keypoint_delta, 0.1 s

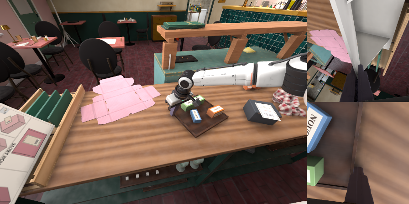R 110 494 449, -10 98 18, -87 0 -50, 0. L -584 229 111, 22 60 77, -85 50 -16, 2. Base. Head -12 42. Camera 516, 0 67 74, 100 0 0

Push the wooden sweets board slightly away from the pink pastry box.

R507500501 L499524502504498501496502499 B500500500
